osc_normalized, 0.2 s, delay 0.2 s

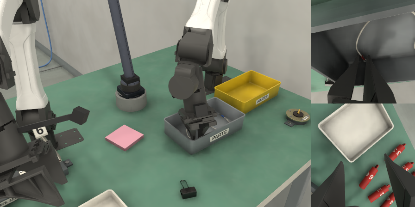R 348 -329 123, 39 14 -91, 89 -32 33, 75. L 273 49 20, 36 -3 -93, 35 93 10, 15. Camera 753 -386 537, -71 45 -54, 54 84 -1

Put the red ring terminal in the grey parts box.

[0.000, 0.000, 0.000, 0.000, 0.000, 0.000, -1.00, -0.004, 0.007, 0.036, 0.014, 0.009, 0.000, 0.60]
